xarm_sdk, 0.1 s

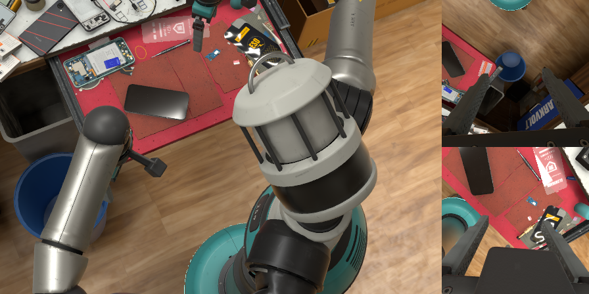R 309 -387 210, 0 0 -100, 0 -100 0, 80. L 339 0 297, 0 0 -100, 0 100 0, 80. Camera 125 295 1439, 5 -34 -94, -94 -34 7
right.set_servo_cartesian([309.1, -386.8, 209.7, 179.9, 0.0, 0.1])
right.set_gripper_position(850)
left.set_servo_cartesian([339.2, -0.3, 297.2, -180.0, 0.0, -180.0])
left.set_gripper_position(850)

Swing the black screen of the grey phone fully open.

pass
